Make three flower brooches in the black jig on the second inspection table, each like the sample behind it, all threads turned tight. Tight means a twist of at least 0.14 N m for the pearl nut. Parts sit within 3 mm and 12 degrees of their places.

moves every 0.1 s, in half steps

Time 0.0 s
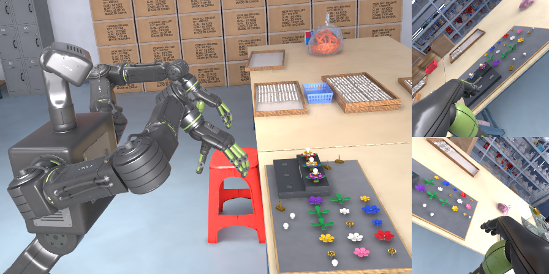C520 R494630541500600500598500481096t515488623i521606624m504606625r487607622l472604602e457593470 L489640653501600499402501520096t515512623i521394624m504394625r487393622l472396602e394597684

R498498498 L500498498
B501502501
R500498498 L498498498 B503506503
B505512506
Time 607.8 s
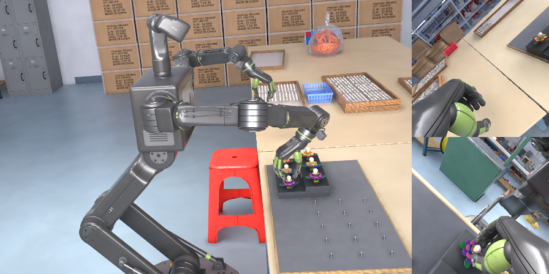C520 R552685636500600500401500490018t515530624i521563625m504564625r487562622l472565609e520616599 L546652765500600500402500519025t515473625i521434625m504433625r487433622l472431609e462615815

Rt500503500i500496500m500495500r500495500l500494500
Ri500497501m500496501r500495500
Ri500497501m500496501
Rt500502501i500502500m500496500
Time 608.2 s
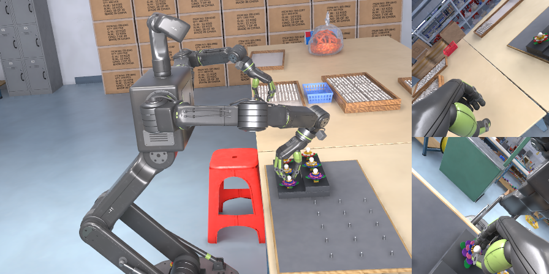C520 R552685636500600500401500490012t515533624i521561626m504560626r487557622l472560609e520616599 L546652765500600500402500519025t515473625i521434625m504433625r487433622l472431609e462615815

Rt500503501
Rt500504500
Rt501507498i500493499m500498499r500496500l500496500
R498500498t501512495i500490498m500497498
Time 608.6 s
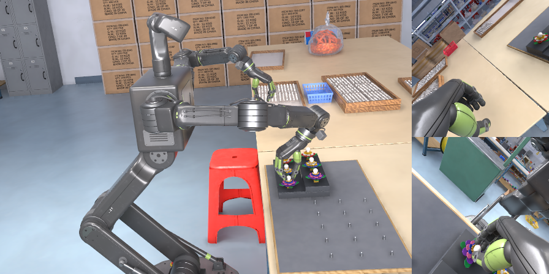C520 R552685636500600500401500490009t515536624i521561626m504558626r487555622l472557609e520616599 L546652765500600500402500519025t515473625i521434625m504433625r487433622l472431609e462615815

Rt501508497i500492498
Rt501509497
Rt501511496i499492497m500496498
R498498498502506498500t502514495i499491497
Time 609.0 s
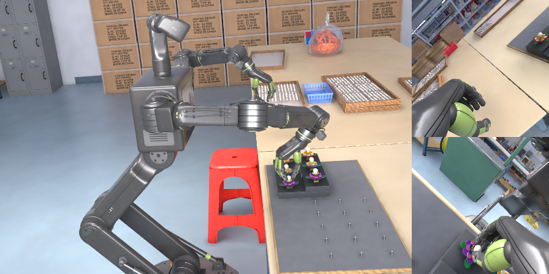C520 R552685636500600500400500490007t515536624i521560625m504557625r487553622l472555609e520616599 L546652765500600500402500519025t515473625i521434625m504433625r487433622l472431609e462615815

R498498498502544498500t502515495i499490497m501495498r500499500l501499500
R497498496500586500500t502514495
R497500494500604500500t502515495i500489497e468502436
R495500495502606500500t502517493i500488496m500494498
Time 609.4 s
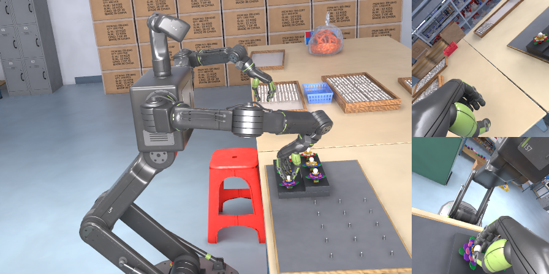C520 R552685636500600500414501551007t515536624i521559626m504557625r487552622l473555609e516617590 L546652764500600500402500520025t515473625i521434625m504433625r487433622l472431609e462615815

R495500495502606500500t503519493i499488496
R495500495500606500500
R495500495500608498500t503517494
R495500497502596498500t503516494i499489496e438478436
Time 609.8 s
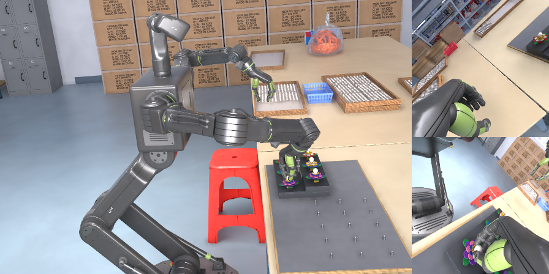C520 R551685635500600499477501597006t514537623i521559626m504557625r487552622l473555609e504615573 L546652765500600500402500519025t515473625i521434625m504433625r487433622l472431609e462615815

R495498497502536500500t503514495
R497500496500474500500t502510496i500492497m501496498
R500500498500468500500t500504499i500497499m500499499
Rt499499500i500501500m500502500r500501500l500501500
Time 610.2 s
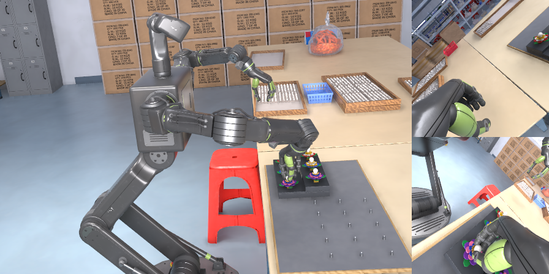C520 R551685635500600500472500596007t515536624i521560626m504557625r487552622l473555609e503615572 L546652765500600500402500519025t515473625i521434625m504433625r487433622l472431609e462615815

Rt499497500i499503500m500504501r500504500l500504500
Rt499496500i500505500m500506501r500506500l500506500
Rt499492500i500507500m500509500r500513500l500512500
Rt500494501m500509500r500511500
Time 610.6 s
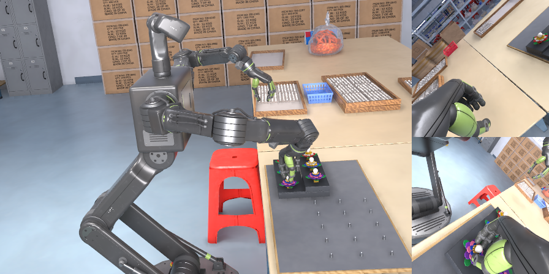C520 R551685635500600500471500596021t514530624i521566626m504565625r487562622l473564609e503615572 L546652764500600500402500520025t515473625i521434625m504433625r487433622l472431609e462615815

Ri500502500m500504500l500507500
R500498500500492500500i500499500l500503500
R500498500500460500500m500498500
R500498500500428500500
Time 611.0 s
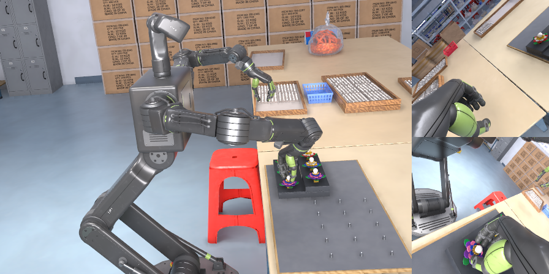C520 R551685635500600500452500588024t514528625i521567626m504567625r487567622l473568609e505616574 L546652764500600500402500519025t515473625i521434625m504433625r487433622l472431609e462615815

R502500500500414500500
R502500500500410500500
R500498502500408500500
R498498502500408500500
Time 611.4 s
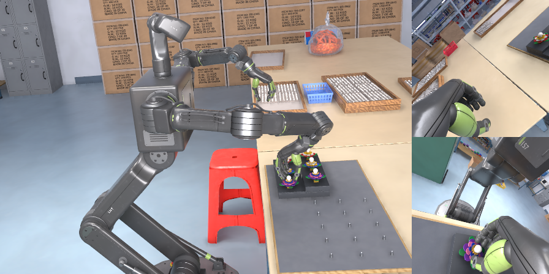C520 R552685636500600501408500538024t514528625i521566626m504566625r487567622l473569609e515618588 L546652765500600500402500519025t515473625i521434625m504433625r487433622l472431609e462615815

R498498500498408500500
R498498500498416500500e522486553
R498496500498448500500
hold
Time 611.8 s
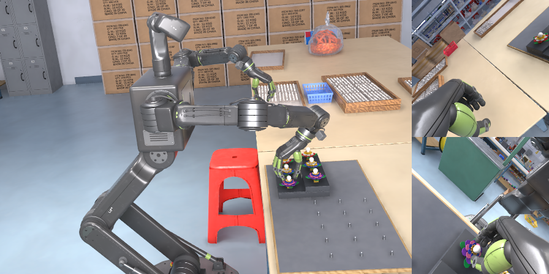C520 R552685636500600500400500490024t514528625i521566626m504566625r487567622l473569609e520616599 L546652765500600500402500519025t515473625i521434625m504433625r487433622l472431609e462615815

R497500496500498500500
hold
hold
R500496500
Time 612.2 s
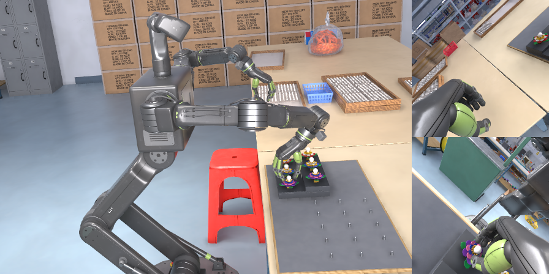C520 R552685636500600500400500490024t514528625i521566626m504566625r487567622l473569609e520616599 L546652764500600500402500520025t515473625i521434625m504433625r487433622l472431609e462615815

Rt501506500i500494500m500495500r500495500l500495500
hold
Rt500506500i500493500m500495500r500495500l500495500
Rt500506500i500494500m500494500r500495500l500494500
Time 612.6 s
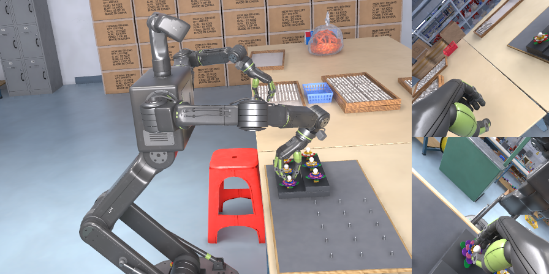C520 R552685636500600500400500490012t515533625i521560626m504561626r487561622l473563609e520616599 L546652765500600500402500519025t515473625i521434625m504433625r487433622l472431609e462615815

Rt500502499i500498499m500499499r500493500l500493500
Rt501510497i499494498m500499499
Rt502517493i499490496m500498498
Rt502520492i499488495m500496498
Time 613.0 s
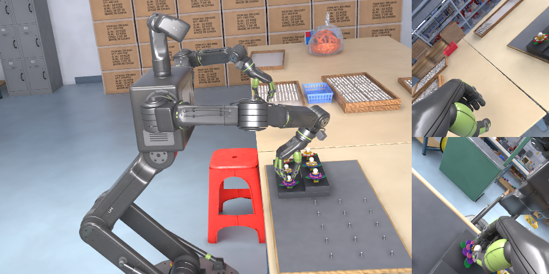C520 R552685636500600500400500490007t515537624i521560626m504559624r487555622l473557609e520616599 L546652765500600500402500519025t515473625i521434625m504433625r487433622l472431609e462615815

R498498500500506498500t503519492i499486494
R498498498500544498500i499485494m501495498
R497498496500586500500t503519492i499484494m501494498r500499500
R497500492502604500500t504520492i499483494
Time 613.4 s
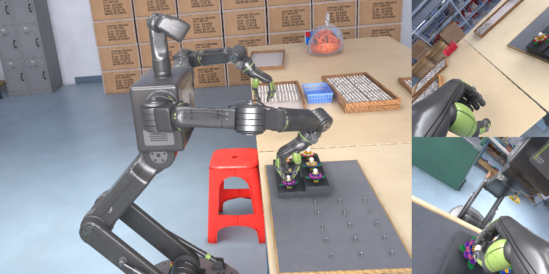C520 R552685636500600500405500532007t513538623i521560625m504559625r487555622l473557609e518617594 L546652765500600500402500519025t515473625i521434625m504433625r487433622l472431609e462615815

R495500495502606500500
R495498495500608500500t506521492i499484494
R495498497500608500500e440486420
R495498497502608498500
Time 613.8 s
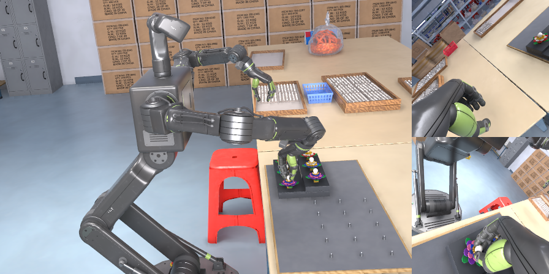C520 R551685635500600499458501591005t510538623i521557625m504560625r487554622l473557609e508616577 L546652764500600500402500519025t515473625i521434625m504433625r487433622l472431609e462615815

R496498499502596498500t509519493i499488496m500492497
R498498498502538500500t511518493i499490496
R500498498502476500500t509513495i499493497m500494497
R500498500502468500500t503504499i499497499m501498499
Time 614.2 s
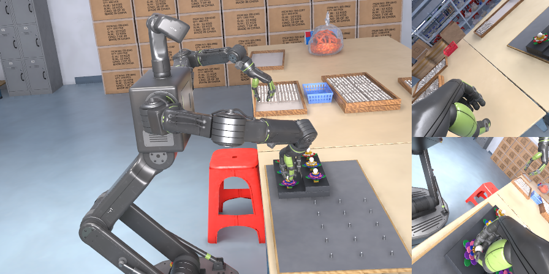C520 R551685635500600500473500596006t512538623i522558625m503560625r487554622l473557609e502615571 L546652765500600500402500519025t515473625i521434625m504433625r487433622l472431609e462615815

Rt499499500i500501500m501502500r500501500l500501500
R498498498500498498500t498497500i500503500m500504500r500504500l500504500
Rt499496500i500505500m500505500r500506500l500506500
Rt502491500i500508500m500508500r500511500l501508500
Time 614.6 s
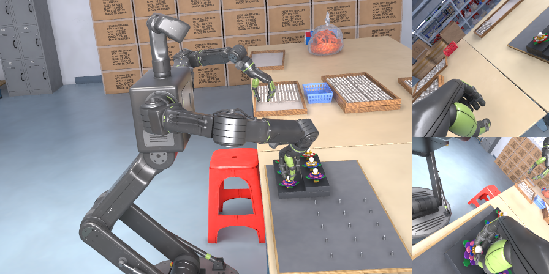C520 R551685635500600500471500596014t510534623i521562625m504565625r487559621l473561609e503615572 L546652764500600500402500519025t515473625i521434625m504433625r487433622l472431609e462615815

Rt504492501i500506500m500504500l500507500
Rt504495501m500501500r500506500l500506500
R498498498500494500500m500498500
R500498498500462500500t502500500
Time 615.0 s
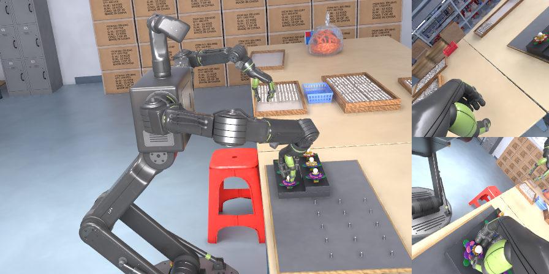C520 R551685635500600500466500594024t514527624i522567625m504567625r487566621l473568609e503615572 L546652764500600500402500519025t515473625i521434625m504433625r487433622l472431609e462615815

R500498500500428500500
R502500502498412500500
R502500502498408500500
R500498502500410500500
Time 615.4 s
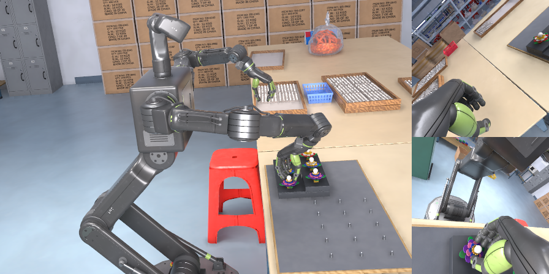C520 R552685636501600500416500554024t515528624i522567625m504566625r487567621l473569609e513618585 L546652765500600500402500519025t515473625i521434625m504433625r487433622l472431609e462615815

R498498500500408500500e539494569
R498498500498408500500
R500496500498416500500
R500498500498446500500
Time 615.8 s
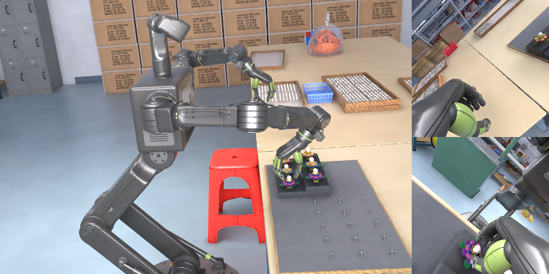C520 R552685636500600501400500493024t515528624i521567625m504566625r487567621l473569609e520616598 L546652765500600500402500519025t515473625i521434625m504433625r487433622l472431609e462615815

hold
hold
hold
Rt500505500i500495500m500495500r500495500l500495500
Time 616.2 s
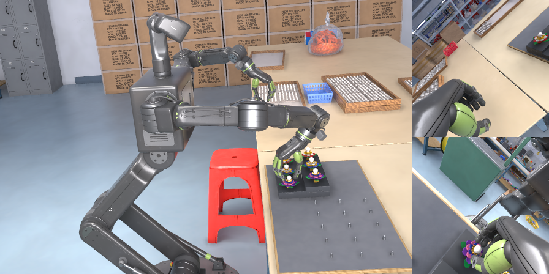C520 R552685636500600500401500490024t515528624i521567625m504566625r487566621l473568609e520616599 L546652764500600500402500519025t515473625i521434625m504433625r487433622l472431609e462615815

Rt500502500i499498500m501500500
Rt501510498i499496499m500498499r500495500l500495500
Rt500504500i500496500m500495500r500495500l500494500
Rm500496500r500495500
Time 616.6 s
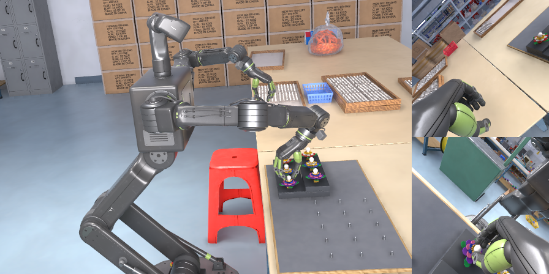C520 R552685636500600500400500490012t515534624i521562625m504562625r487559622l473561610e520616599 L546652765500600500402500519025t515473625i521434625m504433625r487433622l472431609e462615815

Rt499496501i500502501m500496501
R498498498t500499500i500501500m500498500r500497500l500498500
Rt501510497i499494498m500498499r500499500l500500499
Rt502520493i499488496m500496497
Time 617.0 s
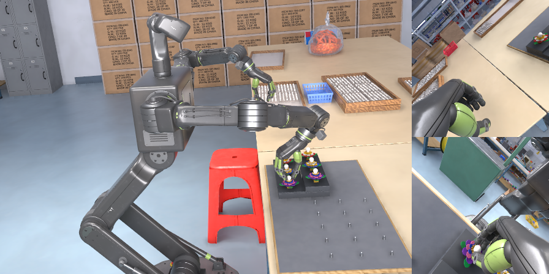C520 R552685636500600500400500490009t515535623i521561625m504559625r487556622l473558609e520616599 L546652765500600500402500519025t515473625i521434625m504433625r487433622l472431609e462615815

Rt500498500i500501500m500498500r500501500l500501500
Rt501505499i500496499m500498500r500499500l500499501
Rt502514495i500491497m500496499
Rt502520493i500489496m500496498
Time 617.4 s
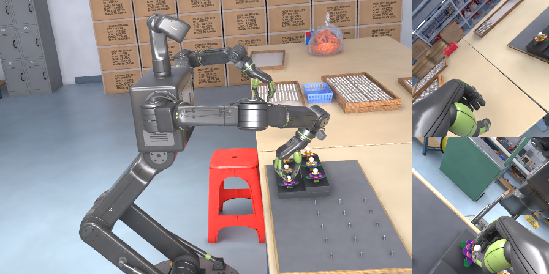C520 R552685636500600500400500490008t515537623i521561625m504558625r487555622l472558610e520616599 L546652765500600500402500519025t515473625i521434625m504433625r487433622l472431609e462615815

Rt501514495i500491497
R498498498500508500500t502514495i499490497m500495498r500499500l500499500
R497498496500544500500
R497498496502584500500t502515495i499489497
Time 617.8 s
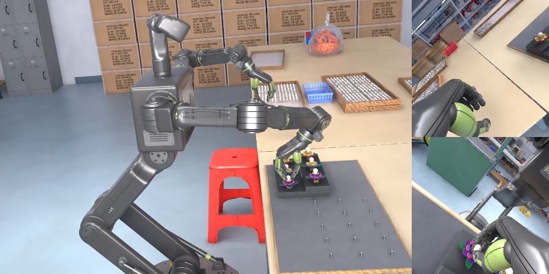C520 R552685636500600500401500513007t514537623i521561625m503557625r487555622l472557610e520617597 L546652765500600500402500519025t515473625i521434625m504433625r487433622l472431609e462615815

R497498494502604498500t503516494i499488496m501495498
R495500495500608498500t505519493i499487496m501494498
R495500497502608500500t507520492m501492497e447494419
R495498497502608500500i499490496 Le500500500
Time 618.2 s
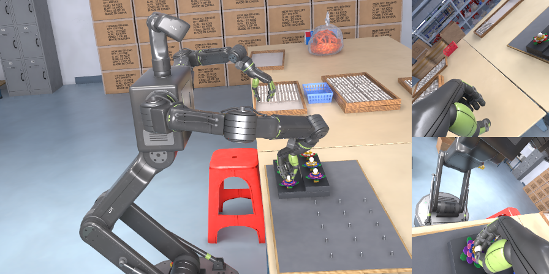C520 R551685635500600499441501581005t510538623i522558625m504559625r487554622l472557610e511617581 L546652764500600500402500519025t515473625i521434625m504433625r487433622l472431609e462614815

R495500497502606500500t510520492m501491496
R496500499502596500500e438482436
R496498499502536498500t511518493i499492497
R498498498502476498500t509514495i499494498m500493497
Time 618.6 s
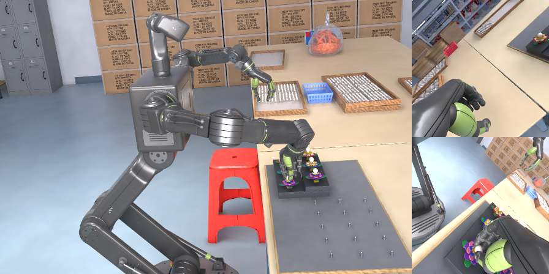C520 R551685635500600500481500598005t511538623i522557625m504559625r487554622l472557610e501614570 L546652764500600500402500519025t515473625i521434625m504433625r487433622l472431609e462615815

R500500500500470500500t503505499i499498499m500497499
R500498500500488500500t499499500i500501500m500501500r500501500l500501500
R498498498500498500500t499497500i500502500m500504500r500504500l500504500
Rt500496500i500504500m500506500r500506500l500506500
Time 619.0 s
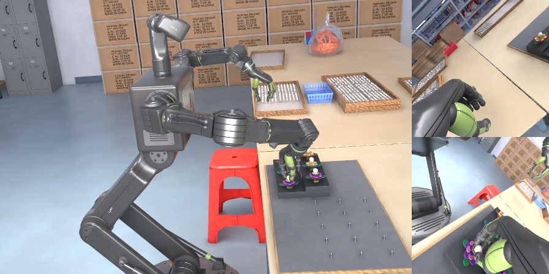C520 R551685635500600500471500596010t510535623i522560625m504562625r487557622l472559610e503615572 L546652765500600500402500519025t515473625i521434625m504433625r487433622l472431609e462615815

Rt502491500i499508500m500507500r500511500l501508500
Rt503492501l501507500
Rt503495501i499503501m500502500l500506500
R498498498500494500500t503498501
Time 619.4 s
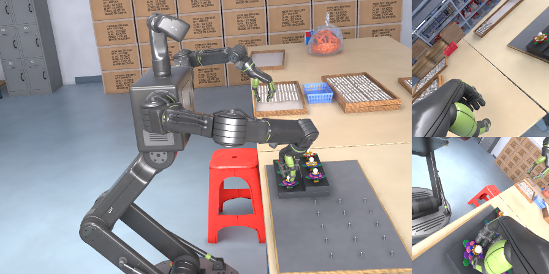C520 R551685635500600500471500596025t513527624i521567625m504567625r487566622l473568610e503615572 L546652765500600500402500519025t515473625i521434625m504433625r487433622l472431609e462615815

R500498498500462500500
R502500500500428500500
R502500502500412500500
R502498502500410500500
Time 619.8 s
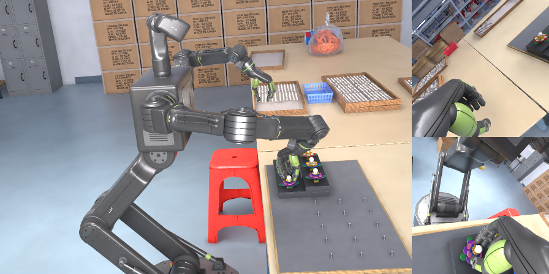C520 R552685636500600501426500568025t515527624i521566626m504567625r487567622l473569610e511617581 L546652765500600500402500519025t515473625i521434625m504433625r487433622l472431609e462615815

R500496502498408500500i500501500
R498498500498408500500
R498498500498408500500
R500498500500416500500e524488555
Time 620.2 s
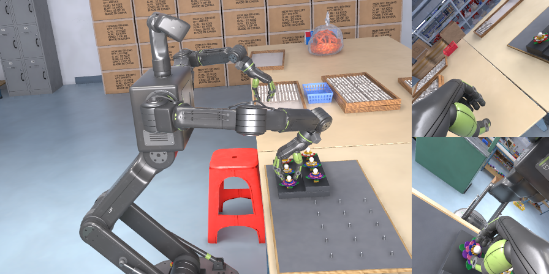C520 R552685636500600501400500505025t515527624i521567626m504567625r487567622l473569610e519618595 L546652765500600500402500519025t515473625i521434625m504433625r487433622l472431609e462615815

R500496500500448500500
hold
hold
hold
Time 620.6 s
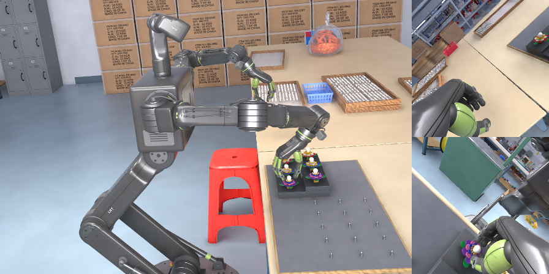C520 R552685636500600501400500490025t515527624i521567626m504567625r487567622l473569610e520616599 L546652764500600500402500519025t515473625i521434625m504433625r487433622l472431609e462615815

R498500498
R498502498t500506500i500493500m500494500r500495500l500494500
Rt500510500m500489500
Rt500505500i500493500m500495500r500495500l500494499
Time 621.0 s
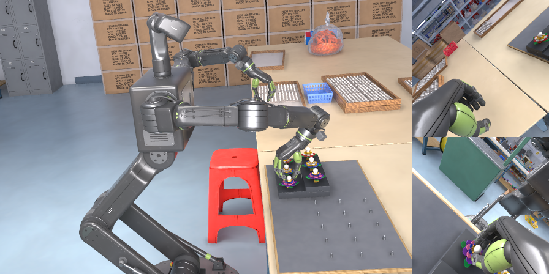C520 R552685636500600500400500490012t515533625i521561626m504560626r487562622l473564610e520616599 L546652765500600500402500519025t515473625i521434625m504433625r487433622l472431609e462615815

Rt500505500i500494500m500495500r500495500l500495499
Rt501504498i500495498m500499499r500492500l500493500
Rt502515495i500491496m500496498
R498498498t503523491i499488495m501495497
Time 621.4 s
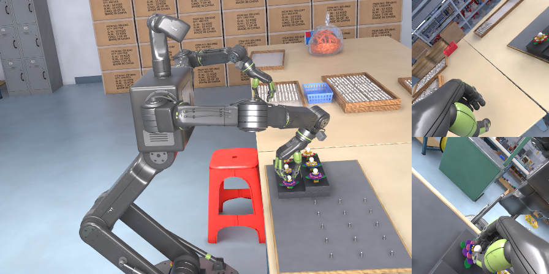C520 R552685636500600500400500490008t515535624i521559625m504557625r487555622l472557609e520616599 L546652765500600500402500519025t515473625i521434625m504433625r487433622l472431609e462615815

Rt503522491i499487495
R498498498500506500500t503521491i499486495m501495498
R497498496500544498500t503521492i499483494m500494498r500499500l500499500
R497498496500586498500t502513495i499487495m500495498
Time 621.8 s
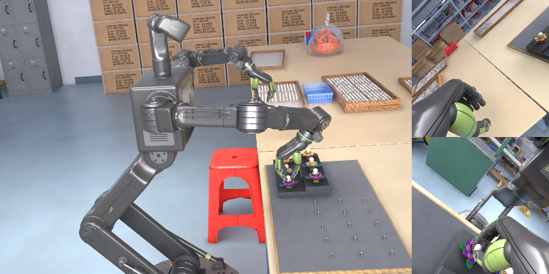C520 R552685636501600500401501513006t514538623i522560626m504558625r487553622l472555609e520617597 L546652765500600500402500519025t515473625i521434625m504433625r487433622l472431609e462615815

R497498494500604500500t503514495i499486495
R497498494502606500500t504515495
R495498495502608500500t506517494i499489496m500494498
R495498497502610500500t507518493e439490418
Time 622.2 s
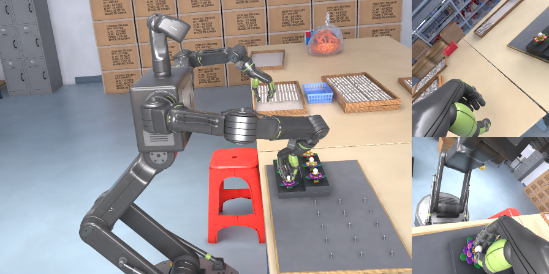C520 R551685635500600500441500580005t510537623i522556625m504558625r487553622l472555609e511618581 L546652764500600500402500520025t515473625i521434625m504433625r487433622l472431609e462615815

R495498497500610498500t509518494i498491497
R495498497502596498500t511517494i498493497m500495498
R497498496502536500500t511516494m501493497
R499498496502476500500t507511496i499493497m501495498
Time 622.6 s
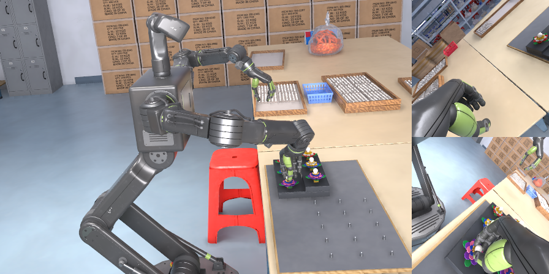C520 R551685635500600500481500598006t514537623i521559626m504558624r487553622l472555609e500615569 L546652764500600500402500519025t515473625i521434625m504433625r487433622l472431609e462615815

R500500500502468500500t500504499i500496499m500499500
R498500500500488500500t496499500i500499500m500502501r500501500l500501500
R498498498t496497500i500501500m500504501r500504500l500504500
Rt498495500i500504500m500506500r500506500l500506500
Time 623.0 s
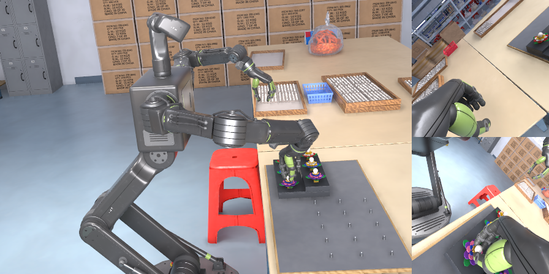C520 R551685635500600500471500596011t511534624i521560626m504560625r487555622l472557609e503616572 L546652765500600500402500519025t515473625i521434625m504433625r487433622l472431609e462615815

Rt501491500i500508499m500509500r500513500l500511500
Rt503493500m500508499l500510500
Ri500504500m500503500
Rl500503500
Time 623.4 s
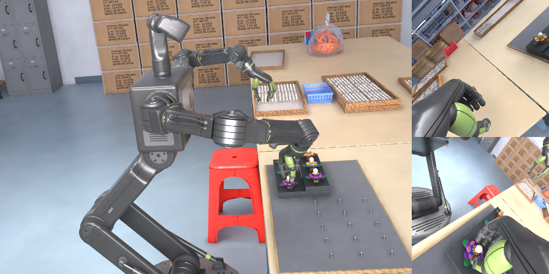C520 R551685635500600500471500596025t514527624i522567625m504567625r487567622l472568609e503616572 L546652765500600500402500519025t515473625i521434625m504433625r487433622l472431609e462615815

Rt501500501
Ri500499500m500499500
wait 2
R500498498500462500500
R500498498500424500500
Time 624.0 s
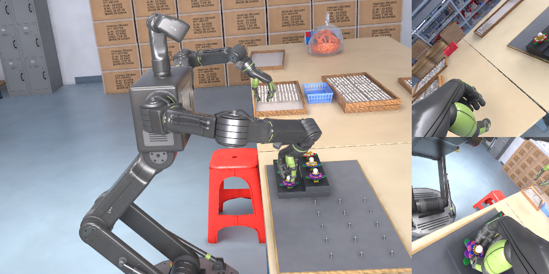C520 R551685635500600500453500588024t515527625i521566625m504567625r487567622l472569609e505617574 L546652764500600500402500519025t515473625i521434625m504433625r487433622l472431609e462615815

R502500502500410500500
R502498502500408500500
R500498502498406500500e545496574
R498498502498408500500
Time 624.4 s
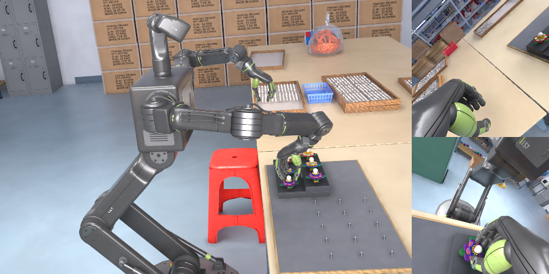C520 R552685636501600500408500538024t515527625i521566625m504567625r487567622l472569609e515618588 L546652765500600500402500519025t515473625i521434625m504433625r487433622l472431609e462615815

R498496500500410500500
R498498500500416500500
R500498500498448500500
R500498500498480500500
